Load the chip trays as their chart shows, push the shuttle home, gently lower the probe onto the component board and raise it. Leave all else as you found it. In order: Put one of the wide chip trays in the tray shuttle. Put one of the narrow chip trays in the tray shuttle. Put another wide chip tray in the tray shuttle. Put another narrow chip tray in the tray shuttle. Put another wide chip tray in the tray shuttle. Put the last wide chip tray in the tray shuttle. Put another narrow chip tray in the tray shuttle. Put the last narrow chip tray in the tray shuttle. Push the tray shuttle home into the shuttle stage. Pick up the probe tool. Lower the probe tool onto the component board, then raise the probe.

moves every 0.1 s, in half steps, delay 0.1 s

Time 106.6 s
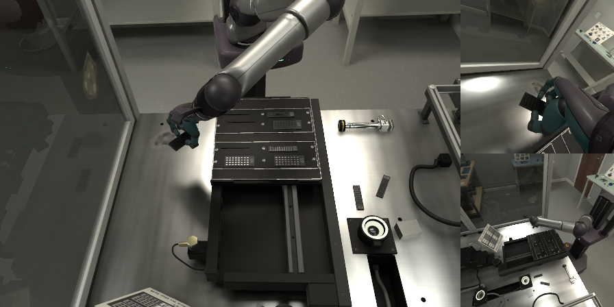C551 R458687414485598486434500575017t517524607i518567608m507545563r490542556l478542551e547620464

R594500541500568500500
R596502542500566500500
R599502543500564500500
R596504542500558500500
R592508541500552500500e532514519
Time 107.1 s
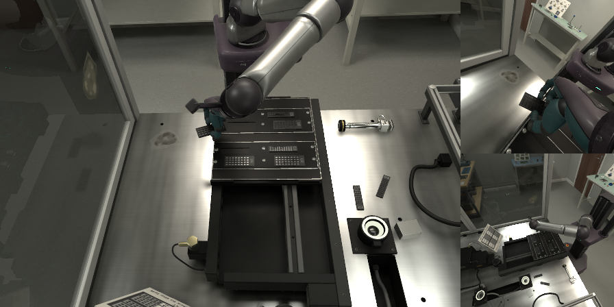C551 R476686421479598494473500596017t517524607i518567608m507545563r490542556l478542551e552624466

R582510538500542500500
R572512533502534499500
R552518525502522499500
R533522517
R516518510
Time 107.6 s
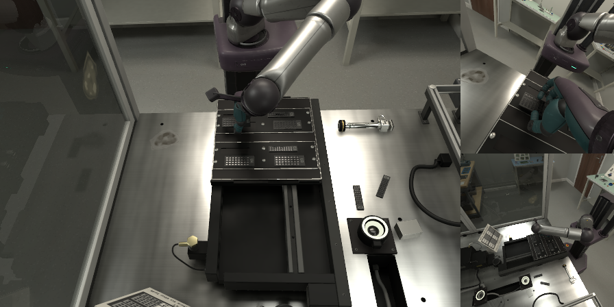C551 R491688428477597500499500600017t517524607i518567608m507545563r490542556l478542551e558626470

hold
hold
hold
hold
R498504501499500498500
R498506501499502496500
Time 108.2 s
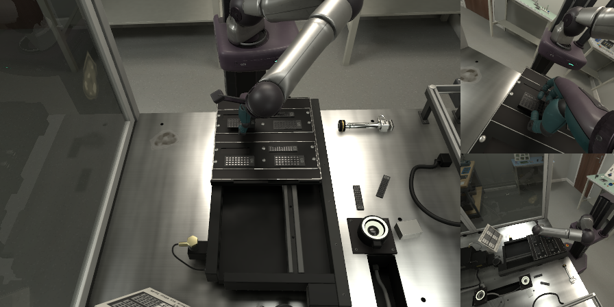C551 R494690429477597501502499600017t517524607i518567608m507545563r490542556l478542551e559626471

R500510500
R500510500499502496500
R500508500
R499508503
R499506503
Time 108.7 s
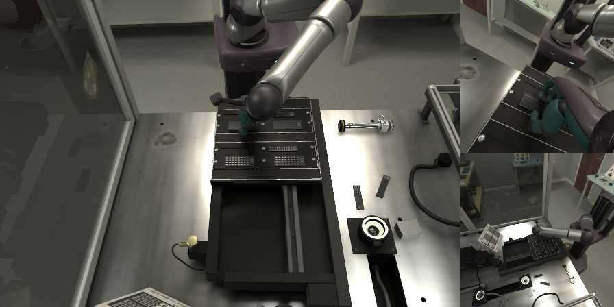C551 R495692429479598501504500600017t517524607i518567608m507545563r490542556l478542551e558627470

R499506503
hold
hold
hold
Rt500504499i500496499
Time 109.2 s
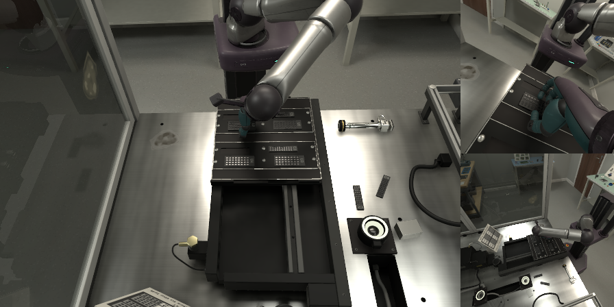C551 R495693429479598500503500600017t517524607i518567608m507545563r490542556l478542551e559627470

Rt500500501i500499500
Rt500498500i500502500
Rt500496500i500504500
hold
hold
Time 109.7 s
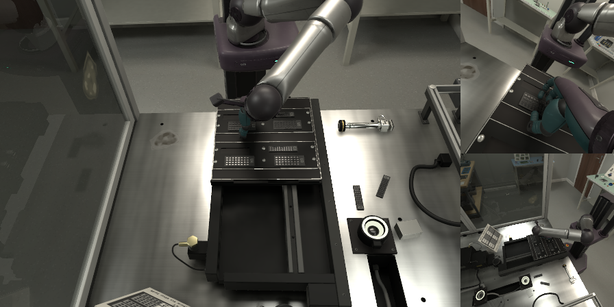C551 R495693429479598500503500600020t518522607i518569608m507545563r490542556l478542551e559627470

R496494501t499498500
R496484501
R500468500
R505454496t500501500i499501499m500499504r500499504l500499501
R528452482500494500500t500502500m500500506l501498505
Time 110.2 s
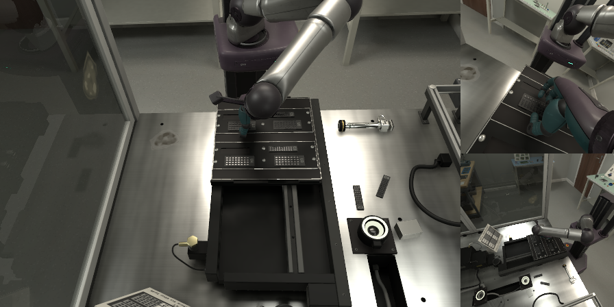C551 R495691429480598501503500600023t517520607i518571608m507545563r490542556l478542551e558626470

R557460462500482500500m500500506r500497504l500499504
R591472443500466500500m500500506r500499505l500499502
R613484429499452498500m500499505l500500502e528514522
R622490424499440498500r500501503
R622494424499432498500r500500502
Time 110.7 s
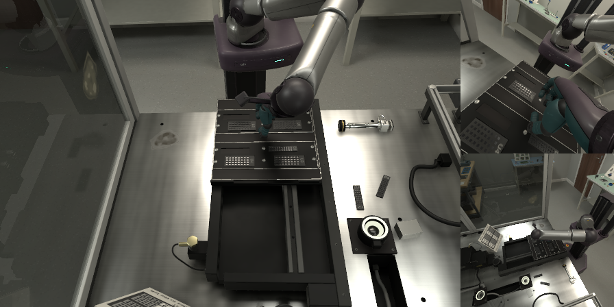C551 R509684420480598497486500599021t517522607i517572607m507544573r490540564l478540556e560624474

R617496427499428498500r500500502l500500502
R611498429499428498500m500500501
R606500433501428497500l501499502
R603500434501428497500
R603500434501426497500
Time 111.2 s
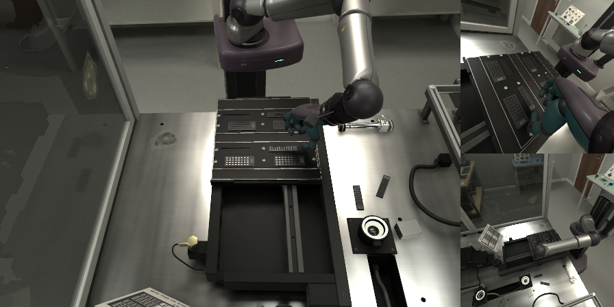C551 R532684405484598489442500581021t517522607i517572607m507544574r490540566l479539559e565628477

R603502434499426498500
R604508434499426498500
R606516431499428498500
R607530429499428498500
R607550429500430500500
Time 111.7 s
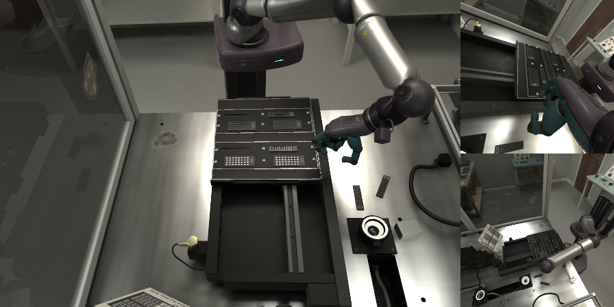C551 R553685391492598484410500544021t517522607i517572607m507544574r490540566l479539559e567632477

R592570440500436500500e506562481
R568590456500446500500e515562493
R538598475499462498500e518554504
R517594488499478498500
R505580496
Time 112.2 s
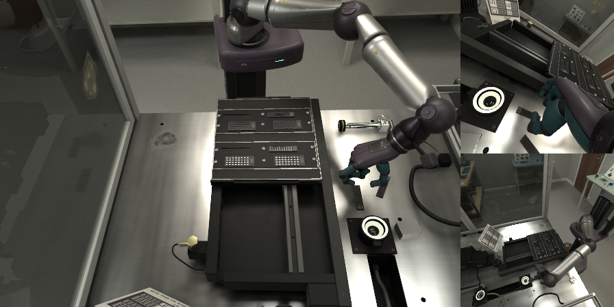C551 R568700381498599483400499507021t517522607i517572607m507544574r490540566l479539559e568642474

R500562500
R499544503
hold
hold
hold
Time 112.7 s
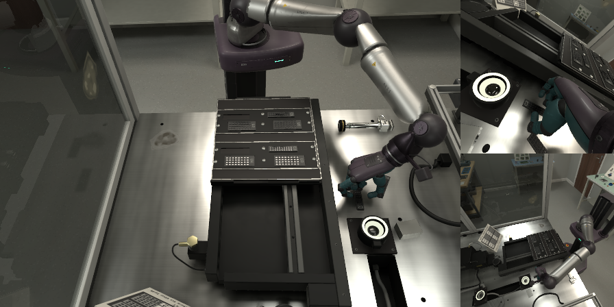C551 R569711381499599483400500505021t517522607i517572607m507544574r490540566l479539559e570648475

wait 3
R496498501
hold
hold
Rt500505500i500495500
R497502503
R497506503
R497510503t500499500i500499500
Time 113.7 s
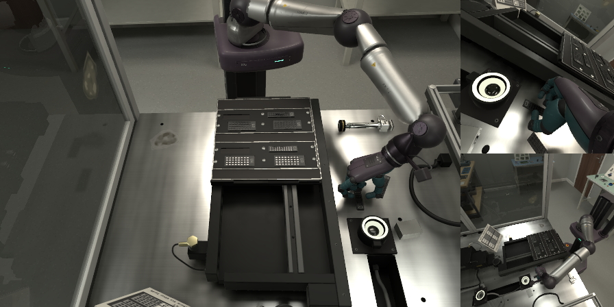C551 R569711381499598483400500505015t517526607i517568607m507544574r490540566l479539559e570648475

R497510503t500501499i500497499m500500498r500500498l500500499
R497510505t500498500i500499500m499500500r499500500l500501500
R497510505t501502499i501496499m500500499r500500499l500500499
R497510503t500501500i500499500m500500501r500500501l500500501
R499510503t500504499i500497499m500500499r500501499l500500499
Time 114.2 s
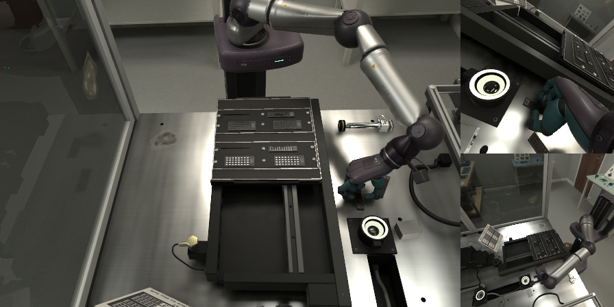C551 R569714381499599483400500505013t517526606i518566607m506544574r490540566l479539559e570649475

R498508501t500500501i499502501m500500501r500500501l500500501
R498508501
R498508501
R496508501i500501500
R499506503
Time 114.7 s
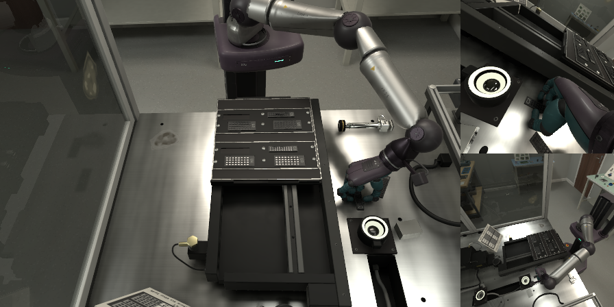C551 R569716381499598483400500505012t517527607i517566608m506543574r490540566l478539560e570650475

R499498503
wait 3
Rt500499500
hold
Rt500504500i500496500
R496498501i500495500
Rt500504500
Rt500503500i500495500
Ri500495500
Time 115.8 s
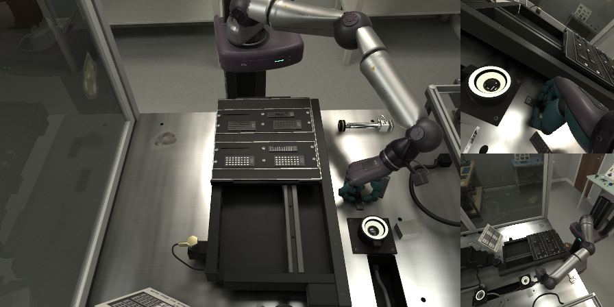C551 R569716381499598483400500505007t517531606i518562608m506544574r490540566l478539560e570650475

Rt500498500i500499500
Rt501501498i501498498m500500499r500500499l500500499
Rt501503498i501497498m500500497r500500497l501500497
Rt501505498i501496498
Rt500504499m500500497r500500497l501500497
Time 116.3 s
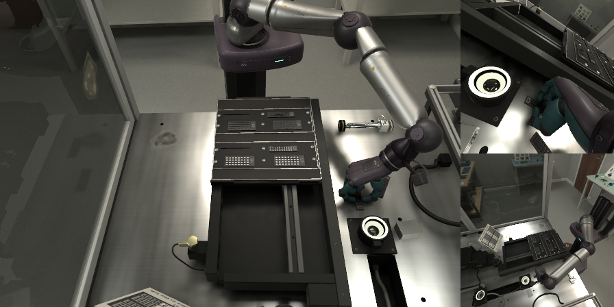C551 R569716381499598483400500505006t518531606i518560607m506544573r490540565l479539558e570650475

Ri501495498m500500497r500500497
R497496503t500505498i501494498m500500497r500500497l500501498
R497492503t500506497i501493497m500500497r500500497l500501498
R497478503500496500500
R496458501500492500500t500508497i501491496m500500497r500501498l500501498
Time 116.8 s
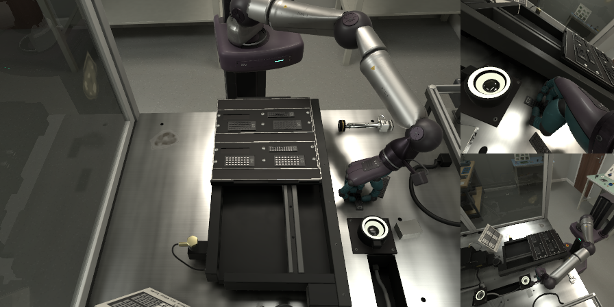C551 R568715381499599483400500505005t518532606i519561608m507544568r490540560l479540554e570650475

R492430501497478499500
R485406501497464499500m500500497r500501498l500501498
R475394502497448499500
R463392502498438501500
R448404502498432501500m500501499r499501499l500501499
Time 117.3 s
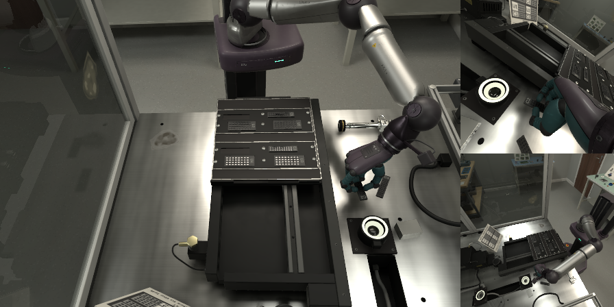C551 R567701381504598482401501485005t518532607i518560608m507544564r491541557l478541552e573639482

R437416502498430501500
R427432501497430499500e471394552
R420446501496430499500t501508496r500501499e455392536
R414460501497430499500e435390521
R411470500497430499500e410384502
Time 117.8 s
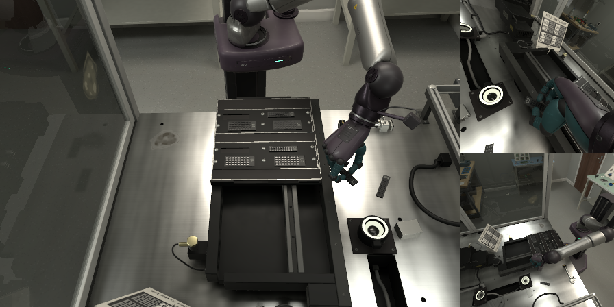C551 R554686381512598485419501441006t518532607i518560608m507545563r490542556l478542551e569617493

R407480499497430499500
R405488500497430499500
R399492502497428499500
R396494505497428499500
R391492513497430497500e301426467
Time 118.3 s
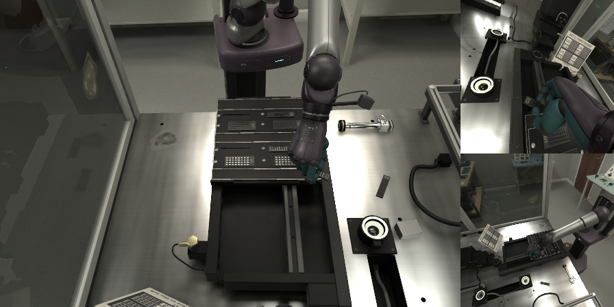C551 R537684381519598492455502411006t518532607i518560608m507545563r490542556l478542551e547595490

R385492523497432497500e312444480
R380490544495442497500e332456501
R374492565495456497500
R381494592497472499500
R394496613
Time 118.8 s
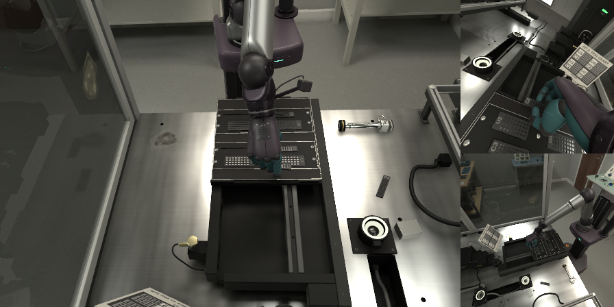C551 R514683388522597498493500400006t518532607i518560608m507545563r490542556l478542551e511583487

R417498631
R434500644
R446502649
R455504650
R462506639
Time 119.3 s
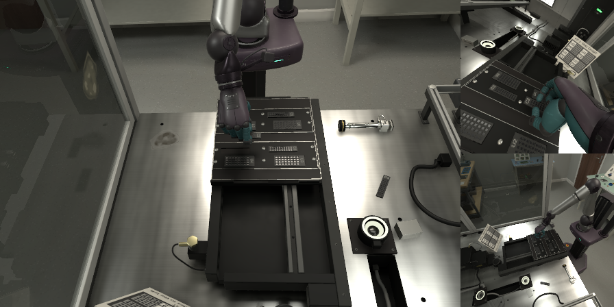C551 R499683413522597499497500400006t518532607i518560608m507545563r490542556l478542551e498576504

R466510627
R472516606
R476524586
R483530558
R492534532
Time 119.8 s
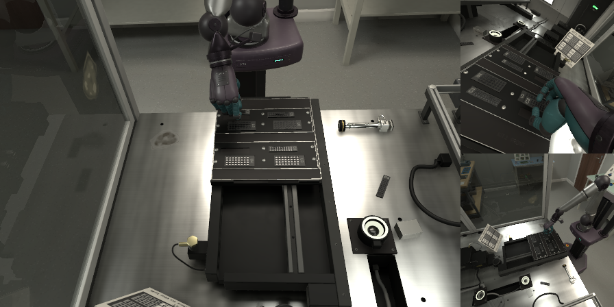C551 R493685435522597499497500400006t518532607i518560608m507545563r490542556l478542551e499573521

R496528514
hold
hold
hold
hold
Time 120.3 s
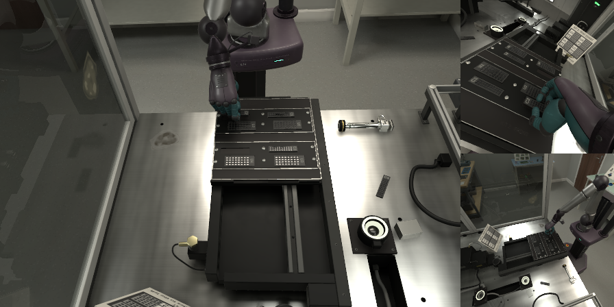C551 R492689438522597500497500400006t518532607i518560608m507545563r490542556l478542551e499573519

hold
hold
hold
R500500500
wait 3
R502504499499498496500
R504508499500498494500
R504512499499496490500
R502512499499496490500
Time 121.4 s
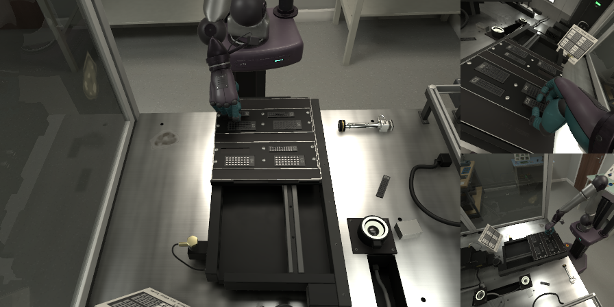C551 R493690438524597500498500400006t518532607i518560608m507545563r490542556l478542551e498573518

R502512499499498492500
R501510502
R501508502
hold
hold
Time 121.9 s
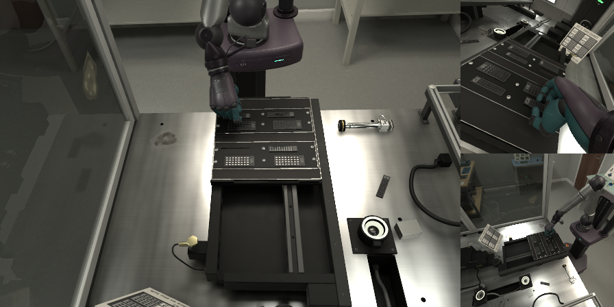C551 R493692438528596500499500400006t518532607i518560608m507545563r490542556l478542551e497574514

hold
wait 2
R497498503501500502500
R494498502
R494500502
R496502501
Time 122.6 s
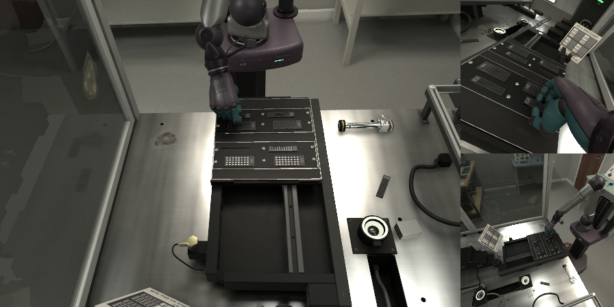C551 R493693438528596500499500400006t518532607i518560608m507545563r490542556l478542551e497574514

hold
R501502502
hold
hold
hold
Rt500504498i501496498
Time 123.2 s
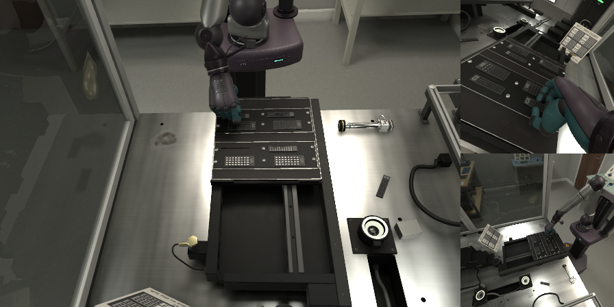C551 R493693438527596500499500400006t518532607i518560608m507545563r490542556l478542551e496574514

Rt500500501i500499500
Rt500498500i500502500
Rt500495502i499504500
Rt500496501
Rt500497500
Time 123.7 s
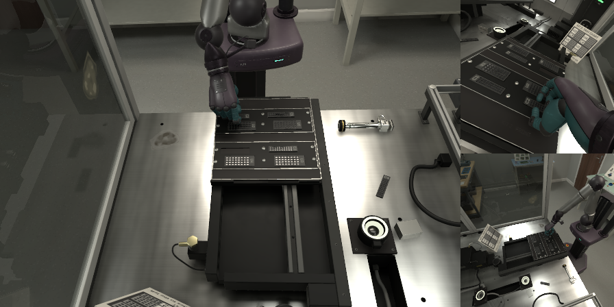C551 R493693438527596500499500400008t518530607i518561608m507545563r490542556l478542551e496574514

hold
Ri500502501
R498494501
R498484501
R505472496t500501500
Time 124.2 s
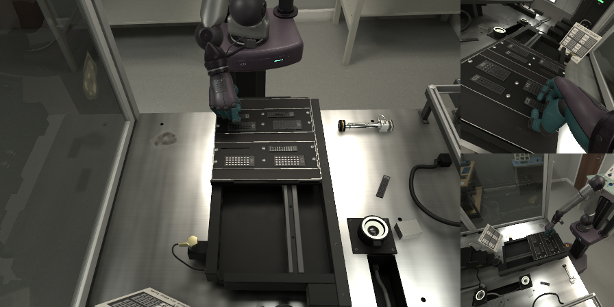C551 R493693438527596500499500400011t518527607i518563608m507545563r490542556l478542551e496574514

R516462492500498500500i500501500m500499503r500499502l500499502
R540462480500494500500t500502499i500500499m500499507r500499504l500499503
R573468465498486501500m500499507l501498505
R601478450499478503500m500500506r500499506l500499503
R625486438499470503500t499500500m500500504l501498503
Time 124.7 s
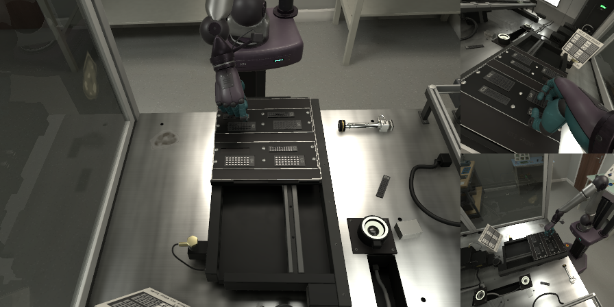C551 R499686434527596501503500400010t518529606i518565608m507543570r490541560l478540555e499573519

R637492431499464504500t499500500m500500503r500499505l501499504
R645494429499458504500r500500502l501499503
R647496428499454503500r500500502
R649498428499452503500l500500501
R647498428497450503500
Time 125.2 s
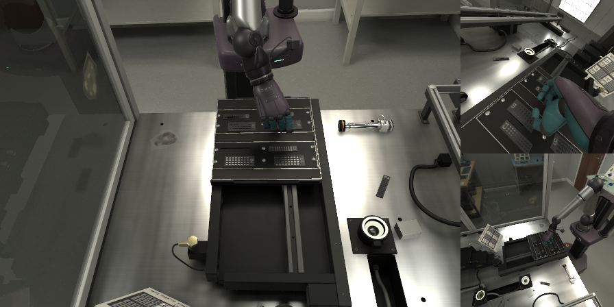C551 R526685421523597508529501404009t517529606i518565608m507543574r490540566l479539559e500575508

R649498429497448503500e539534407
R647498430497448503500
R647500430497448503500
R646506431495448504500
R644516431494450502500
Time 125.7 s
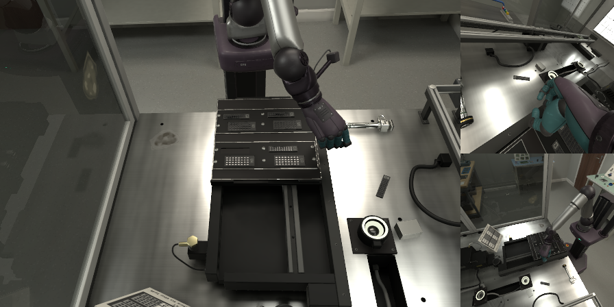C551 R555685407517598514560501420009t517529606i518565608m507543574r490540566l479539560e507581490

R640532433494452502500
R631550438496456501500
R613568446496462501500
R589584458496468501500
R560590472497476499500
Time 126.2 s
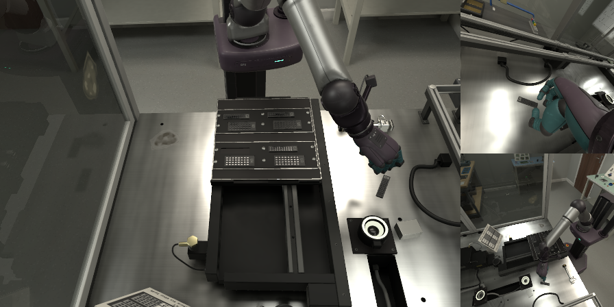C551 R581694394510598516582501442009t517529606i518565608m507543574r490540566l479539560e518596470

R534588482497482499500
R516576492497488499500e514556460
R506560498497492499500
R502540499
R498522501
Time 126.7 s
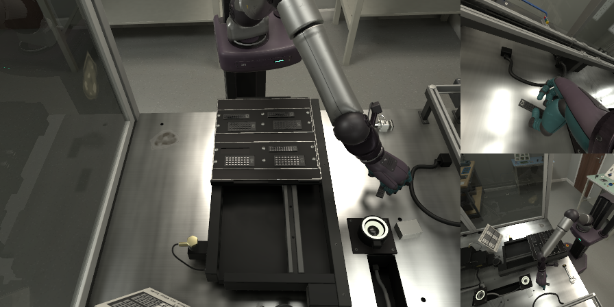C551 R587709391508598515588500452009t517529606i518565608m507543574r490540566l479539560e523610459

hold
hold
hold
R499498503
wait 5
R496496501
hold
hold
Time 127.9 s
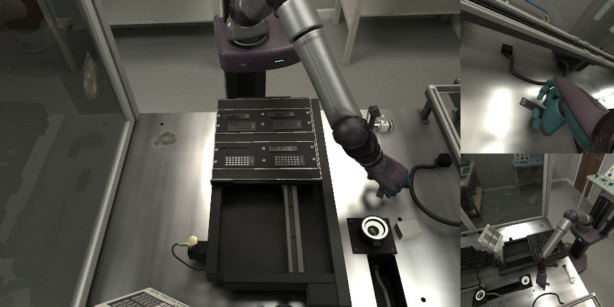C551 R588711391508598515588500452009t517529606i518565608m507543574r490540566l479539560e523611458

R497500503t499494500i499505500
R497504503
R497508503t500496500
R499510503
R499510503
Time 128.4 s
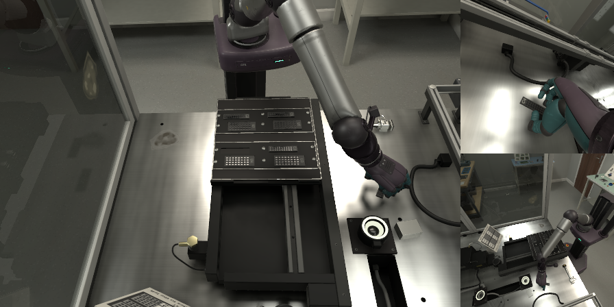C551 R587712391508598515588500452017t517524606i517569608m507543574r490540566l479539560e523611458

R499510503
R497510503
R497510503
R497510503
R498508501
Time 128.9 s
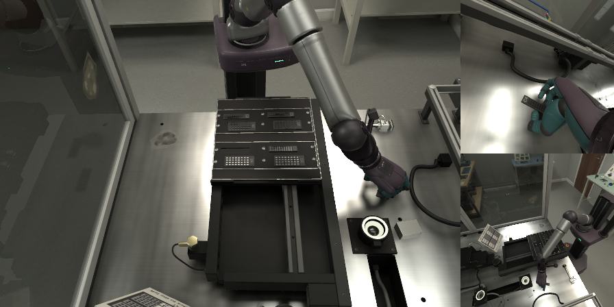C551 R587714391508598515588500452017t517524606i517570608m507543574r490540566l479539560e522612457

R498508501
R498508501
R499506503
R499506503
R498498501i500501500
